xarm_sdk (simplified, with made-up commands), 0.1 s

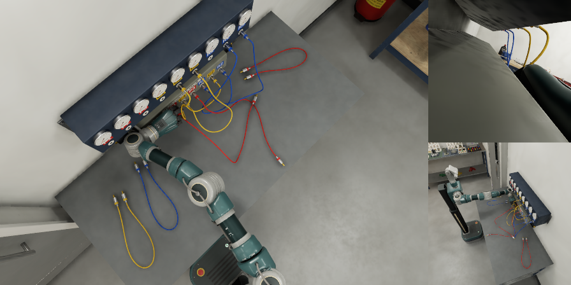R 718 -360 173, 14 -62 -78, -20 -78 59, 12, tips 11 34 123, 25 58 126, 6 62 126, -10 40 61, -21 40 55. Base. Camera 327 -201 1322, 16 -15 -97, -69 -72 0
arm.set_servo_cartesian([718.4, -359.7, 173.0, 142.8, -13.3, -4.4])
arm.set_gripper_position(102)
arm.move_thumb(10.6, 33.6, 123.5)
arm.move_index(24.5, 58.0, 126.0)
arm.move_middle(6.3, 62.2, 125.9)
arm.move_ring(-9.8, 40.2, 61.1)
arm.move_little(-21.3, 39.8, 55.5)
base.move(0.0, 0.0, 0.0)

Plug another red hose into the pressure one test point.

arm.set_servo_cartesian([719.2, -360.1, 173.0, 142.9, -13.5, -4.0])
arm.set_gripper_position(261)
arm.move_thumb(16.1, 24.3, 124.1)
arm.move_index(24.6, 70.7, 125.2)
arm.move_middle(6.6, 68.0, 124.9)
arm.move_ring(-10.0, 40.6, 62.8)
arm.move_little(-21.4, 39.5, 57.3)
